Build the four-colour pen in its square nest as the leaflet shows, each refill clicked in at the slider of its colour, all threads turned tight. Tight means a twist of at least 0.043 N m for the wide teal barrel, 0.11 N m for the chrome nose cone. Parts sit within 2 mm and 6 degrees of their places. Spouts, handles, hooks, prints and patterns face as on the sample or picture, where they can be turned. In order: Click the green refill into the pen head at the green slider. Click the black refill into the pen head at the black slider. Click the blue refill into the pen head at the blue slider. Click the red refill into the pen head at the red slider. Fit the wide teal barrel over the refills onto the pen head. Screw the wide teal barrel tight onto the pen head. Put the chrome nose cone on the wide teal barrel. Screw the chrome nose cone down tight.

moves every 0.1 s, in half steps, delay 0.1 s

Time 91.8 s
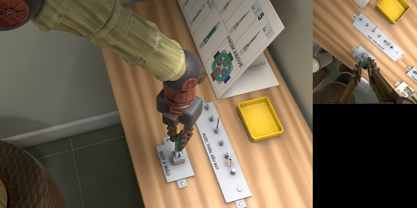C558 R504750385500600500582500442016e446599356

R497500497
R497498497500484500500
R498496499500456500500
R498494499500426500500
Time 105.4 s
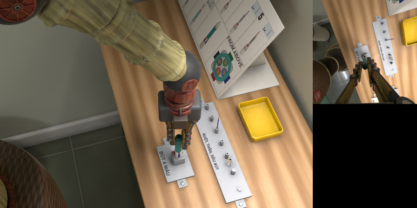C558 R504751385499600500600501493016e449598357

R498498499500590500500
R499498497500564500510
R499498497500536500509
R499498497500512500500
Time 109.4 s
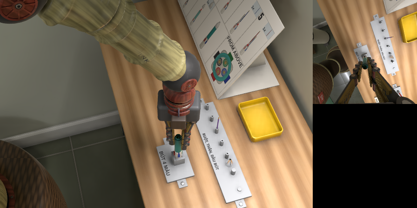C558 R504751385499600500600501491016e449598357

hold
hold
R499496497500494500500
R499496497500488500510
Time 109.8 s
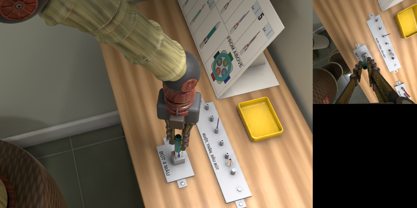C558 R504751385499600500599501485016e449598357

R499498497500490500509
R498498499
hold
Re490512498
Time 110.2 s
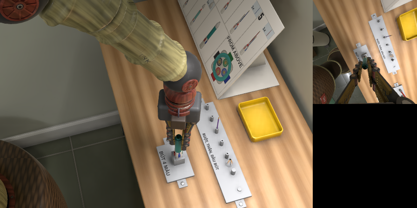C558 R504751385499600500600501491017e450598357

Re491512495
hold
R499492497501496498500
R499486497500490500500
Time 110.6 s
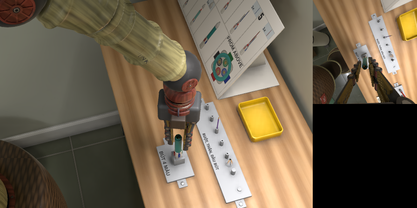C558 R504751385499600500600501491025e448599357

R498470499500474500500
R498454499500456500503
R499442497500440500500
R503442497500426500500
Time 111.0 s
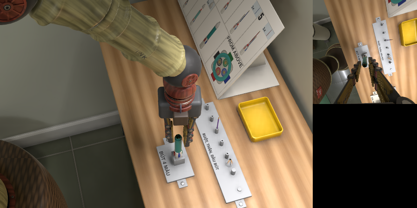C558 R504746385499600500600501509025e445596355

R510456497500412500500
R517472495500402500500
R525484496500394500500
R525492496500388500500
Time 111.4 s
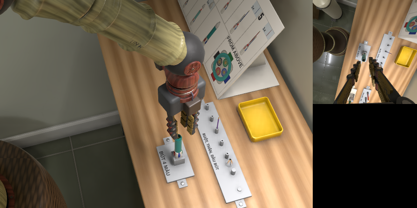C558 R506737385500600500576500565028e442592353

R525498494499386502500
R525498494500386500500
R527498495500386500500
R527502495500386500500
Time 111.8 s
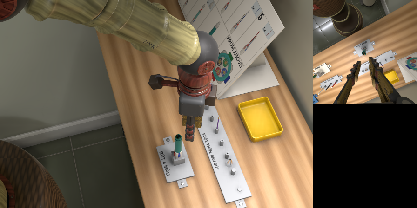C558 R512737384499600500516500599028e446593353

R532508494500386500500
R534514493502386501500
R539522493502388501500
R545532493501392498500
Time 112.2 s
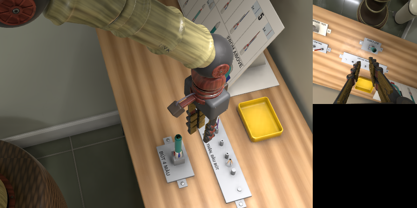C558 R519739383499600500431499572028e451597354

R552550491501400498500
R557566491501412498500
R557574491501426498500
R551572493501442498500
